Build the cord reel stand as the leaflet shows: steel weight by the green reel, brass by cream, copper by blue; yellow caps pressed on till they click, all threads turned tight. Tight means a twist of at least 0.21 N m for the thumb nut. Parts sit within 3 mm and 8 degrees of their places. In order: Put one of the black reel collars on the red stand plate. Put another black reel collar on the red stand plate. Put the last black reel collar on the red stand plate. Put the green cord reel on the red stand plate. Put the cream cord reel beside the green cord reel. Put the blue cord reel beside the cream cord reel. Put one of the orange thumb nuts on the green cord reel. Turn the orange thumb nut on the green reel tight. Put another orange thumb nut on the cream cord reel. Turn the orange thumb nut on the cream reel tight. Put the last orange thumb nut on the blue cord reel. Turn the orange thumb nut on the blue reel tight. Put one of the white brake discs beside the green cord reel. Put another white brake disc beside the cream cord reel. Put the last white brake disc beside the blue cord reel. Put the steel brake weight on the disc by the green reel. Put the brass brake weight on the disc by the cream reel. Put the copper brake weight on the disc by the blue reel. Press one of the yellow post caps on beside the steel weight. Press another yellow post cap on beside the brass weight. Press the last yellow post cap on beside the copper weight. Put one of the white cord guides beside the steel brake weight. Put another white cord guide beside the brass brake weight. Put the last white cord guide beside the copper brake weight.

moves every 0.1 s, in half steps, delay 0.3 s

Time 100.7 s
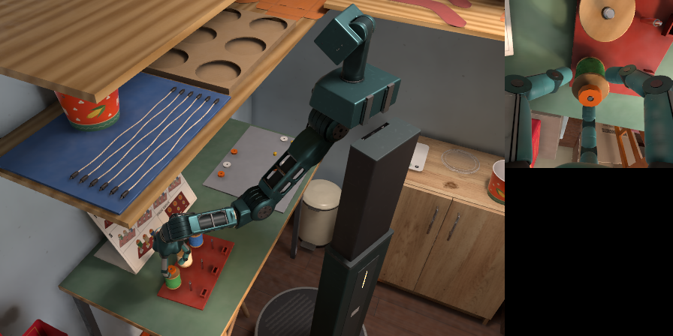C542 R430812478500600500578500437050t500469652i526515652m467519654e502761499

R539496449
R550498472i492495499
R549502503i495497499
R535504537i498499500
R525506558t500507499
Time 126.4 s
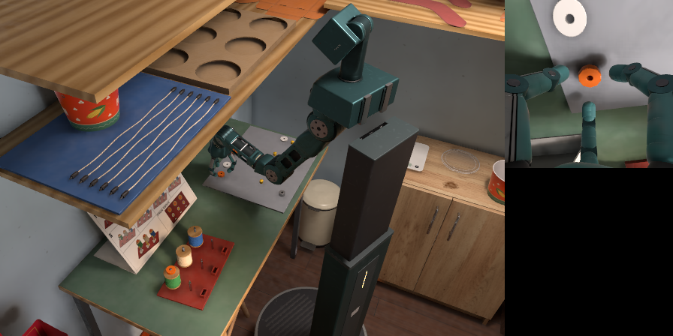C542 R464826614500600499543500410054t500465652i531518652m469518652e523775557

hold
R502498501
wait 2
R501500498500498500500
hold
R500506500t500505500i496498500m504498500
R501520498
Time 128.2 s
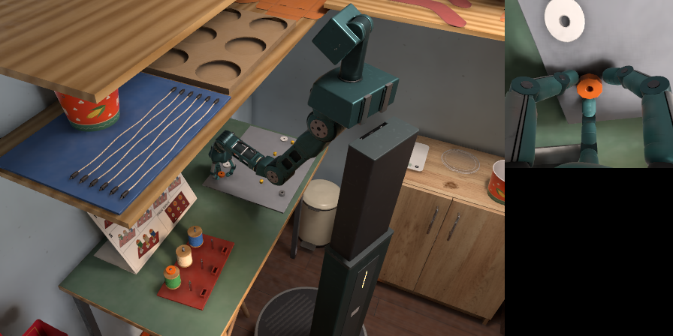C542 R465832614500600500543500410033t500478652i523514652m478513652e524776556

Rt500503499i498499499m503499499
Rt500509496i491495496m511494495
Rt500513494i486492493m516491492
hold
R501498498t500511495
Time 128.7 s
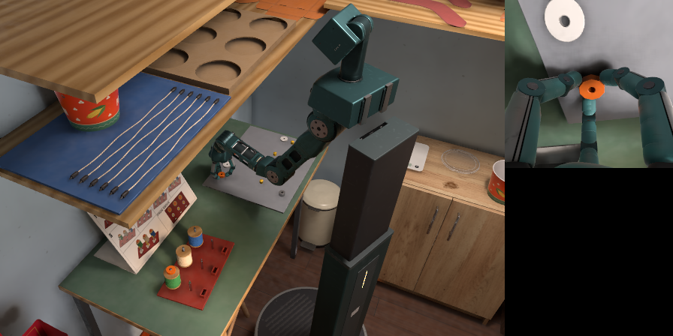C542 R465832614500600500543500410028t500481653i521512652m479512653e524776556

R498488489500498500500
R493476475500494500500
R487470449500488500500
R482468423500482500500
R479470406500478500500m516491492
R478470400500478500500t500513493i485492492m518490491
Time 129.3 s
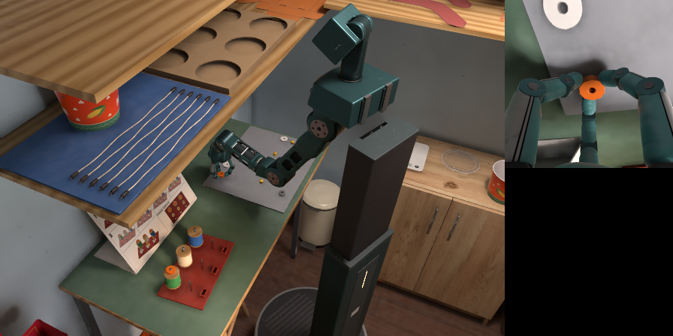C542 R464829610499600500546500411025t500483652i519511651m481511652e524777555

R478472400498478499500t500515493i483490491m519489490
R478474400498476499500i482490491m520488489
R478476400498476499500t500515493
R478476400498476499500
R476476399500476500500
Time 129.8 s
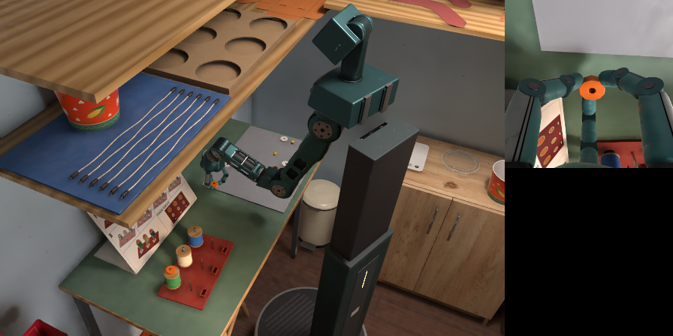C542 R458821585500600500563501422024t500483652i519511651m481511652e527780544

R478476400500476500500
R478476400498476499500t500513493i484492492m518489490
R478474400497476500500t500514493i483491491m520488489
R478474400497478500500i482491491
R475474401498478499500t500510495i487494494m515491492
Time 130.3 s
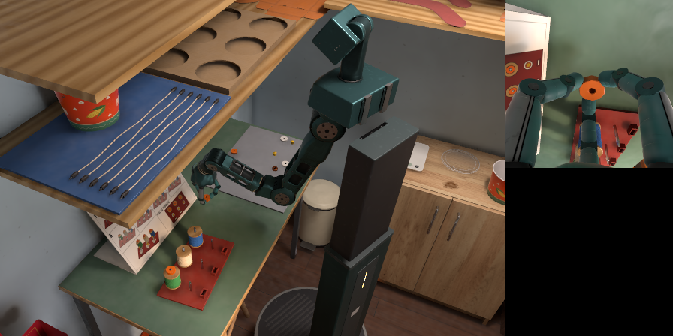C542 R452814558500600501579501438024t500484652i519511651m481511652e527782536

R476476399498476499500i488494495m515491493
R478476400500476500500i488494495
R478476400499476502500i487494495
R476476399497476500500i487494494
R479480403498478499500i487494494
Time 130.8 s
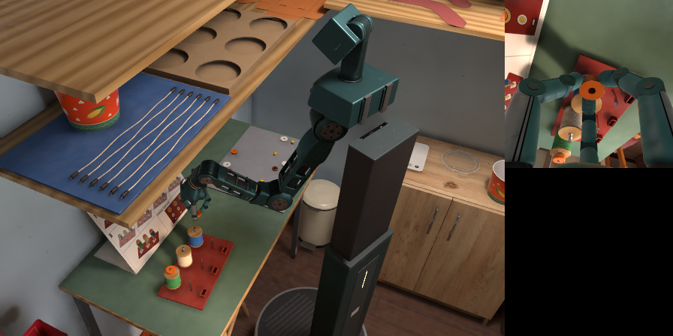C542 R446808531500600500590500457025t500483652i519511651m480511652e522780528

R479480406500478500500i487494494
R482486418500480500500i487495494
R485492435497484500500i487495494
R492498457497490500500i487495494
R494502474499494502500i487495494
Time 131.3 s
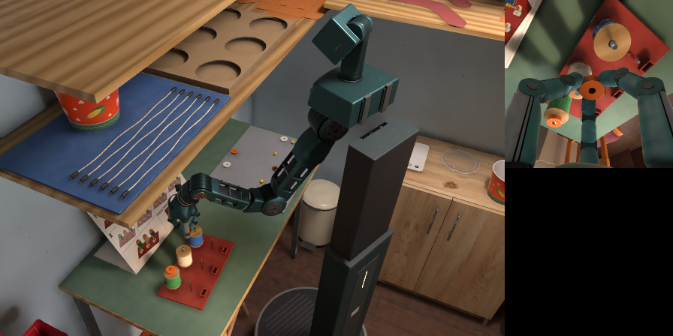C542 R440802505500600501597500477025t500483652i519511652m480511652e514775518

R498504489i487495494
Ri487495494
Ri487495494
Ri487495494
R500502500i487495494
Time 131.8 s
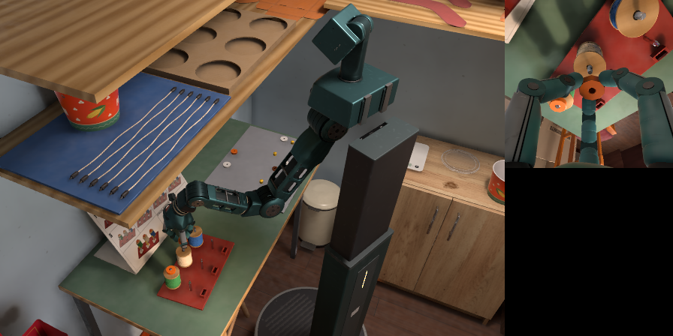C542 R439802496499600500599501484025t500483652i519511651m480511652e512773514

R497512500i487495494
R496524499i487495494
R497532500i487495494
R500532500i487495494
R500524500i487495494
R500516500i487495494
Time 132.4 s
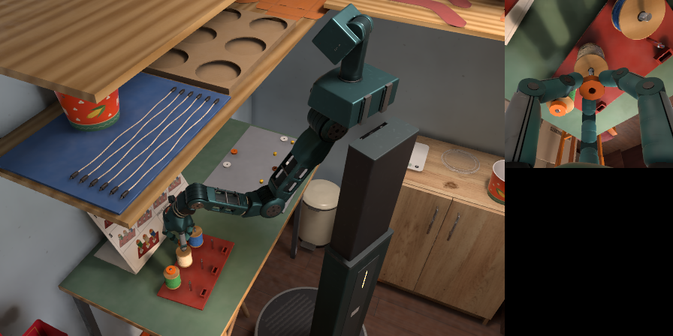C542 R438805496500600500599500483025t500483652i519511651m480511652e513773514

R500508500i487496494
Ri487496494
Ri486496494m515491492
Ri487496494m515491492
Ri487496494m515491492
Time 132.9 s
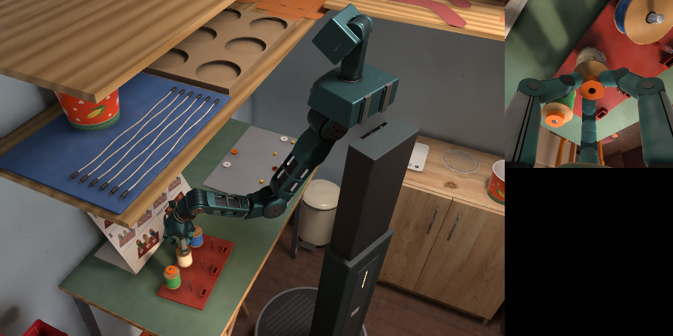C542 R438810496499600500599501484025t500483652i519511651m480511652e514774514

R502506501t499510496i487496495
R502512501t499510496i487496495
R500512500t499510496i487496495
R500508500500504500500t499510495i486496494m515491492
R500504500500526500500t499511495i485495494m516490492
R500506500500552500500t499512494i483494493m518489491
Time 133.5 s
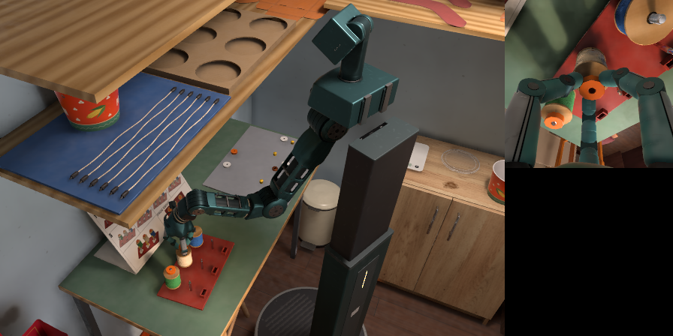C542 R438811496499600500599501484025t500483652i519511651m481511652e515775515

R500506500501568498500t499514493i481493491m520488489
R500504497501572498500t499515493i480493491m521488489
R500504497500572500500t499514493i480493491
R500504497500568500500t499514493i480493491m520488489
R498504496500546500500t499514493i480493491m520488489
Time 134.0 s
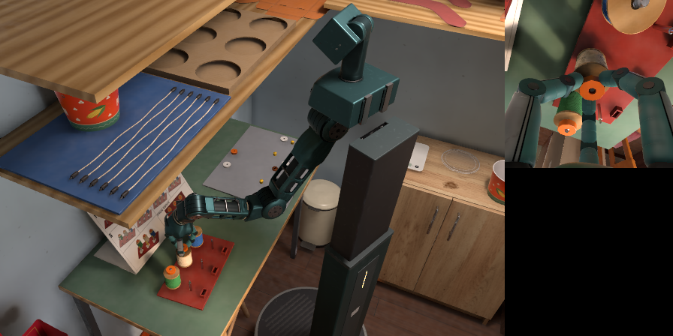C542 R438812496499600500591501459024t500483652i519511651m481511652e513773512

Rt499514493i480493491m520488489
Rt499514493i480493491m520488489
Rt499514493i480493491m520488489
Rt499512495i484494493m516490492
R499502494t500504498i494498498m506496497
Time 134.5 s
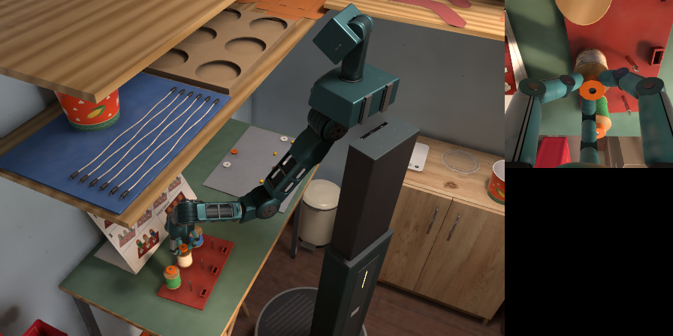C542 R438812497499600500558501419024t500483652i519511651m481511652e508769508

R501500496t500499500i501500500m499500500
R504498495t500499500
R504496495t500499500i501501500m499501500
R505496496t500499500i502501500m498501500
R504498498498502499500t500495499i505503500m496502500
R501500498500518500500t500488499i507504500m493504500
R500498500500534500500t500488499m495503501
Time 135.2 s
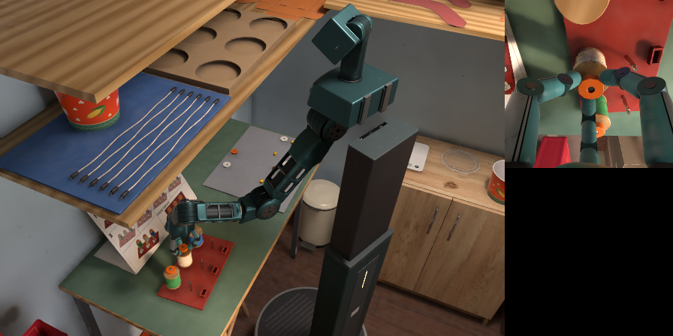C542 R439812496499600500558501419029t500480653i521512652m479512652e508769508

R500498500500528500500t500493500i502501501
Rt500499500
hold
Rt500502500
hold
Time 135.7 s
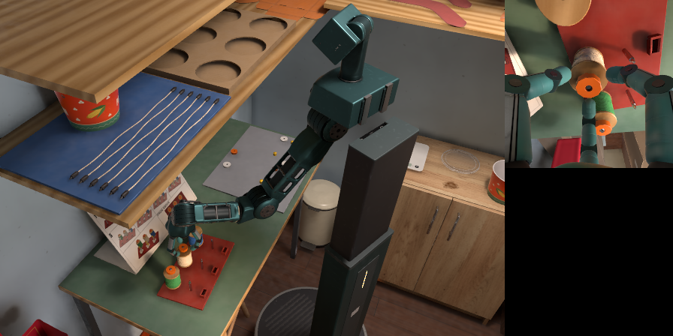C542 R439811496499600500544500410048t500467652i528516652m473516653e506767507

hold
R524502498
R542502500
R525500520
R492498539
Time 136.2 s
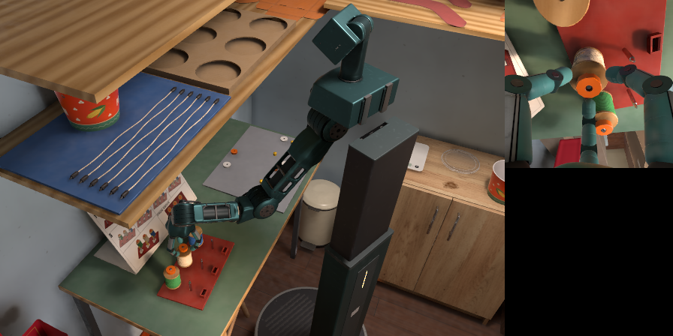C542 R439811496500600500543500410046t500469652i527516653m473516653e506767507

R464500533
R447502519m507496498
R449502493m509495497
R463500466
R490498449m501500500
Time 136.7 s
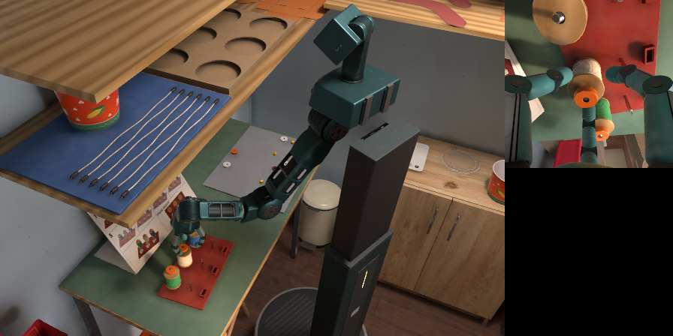C542 R441811500499600500544500410051t500469652i527516653m466520654e508769510

R512498442
R533500457i491495498
R548502485
R548502519i499499499
R547504541i501500500
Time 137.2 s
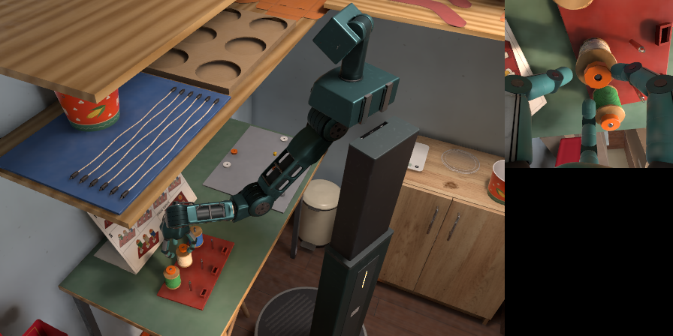C542 R435812493500600500543500410048t500469652i530517653m473515652e502763504

R524502549t500509498
R491498547t500504499
R459502532t500501500
R440504518t500499500
R446502493t500498501m509495498
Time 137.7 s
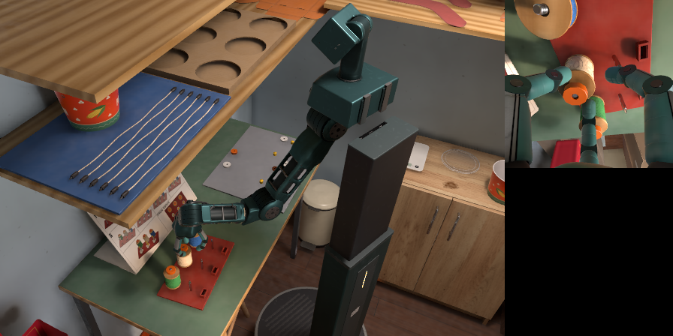C542 R445812497499600500544500410046t500469652i527515652m472516653e510771508

R465498470
R493496451m501499500
R513498441i493496499
R533500455i491495498m499501500
R546502484
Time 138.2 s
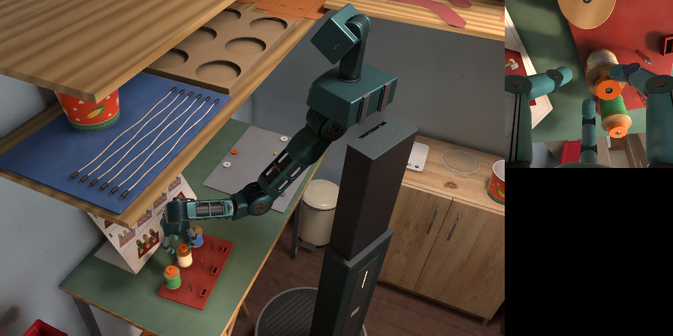C542 R434812499501600500543500410050t500468653i533519654m474515652e502764507

R548502519i499499500
R548504542t500507498i501500500
R525502550t500510498
R491498547t500504499
R459502532t500501500
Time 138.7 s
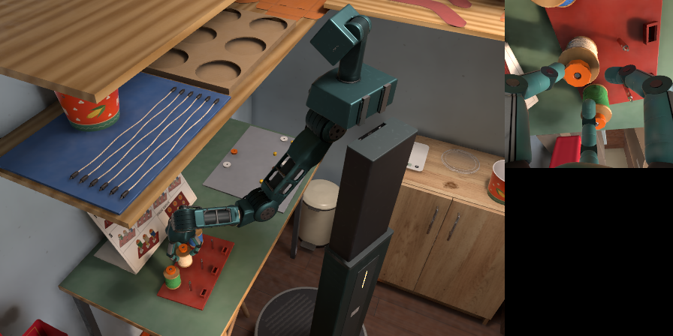C542 R441812492499600500544501410050t500461654i526515652m473516652e508768505

R441504517t500499500m507496498
R446502493m509495498
R463498469t500499500
R493496451m501499500
R513498441i493496499
